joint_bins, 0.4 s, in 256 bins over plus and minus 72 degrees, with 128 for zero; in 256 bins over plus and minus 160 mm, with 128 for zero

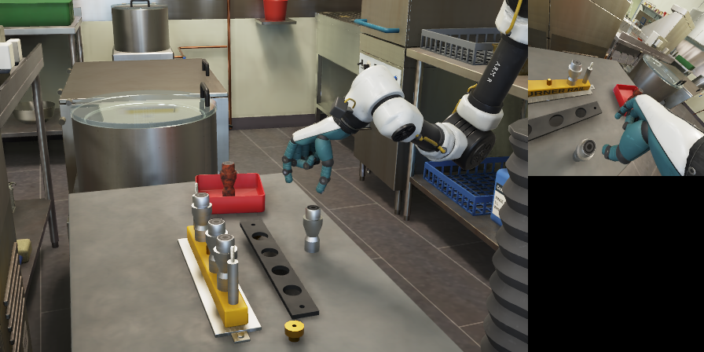R joints -5 23 123 -17 -100 73, 363 -407 125, 13 -4 -99, 33 -94 8, 35, tips 15 12 125, 15 81 125, 7 43 74, -10 40 66, -21 39 59. Torso joints 386. Base. Camera 1088 447 538, -56 -76 -34, -81 59 0

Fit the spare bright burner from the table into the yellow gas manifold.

135 114 124 124 128 103 92 128 128 128 128 128 128 128 128 128 128 128 128 128 128 128 128 128 128 128
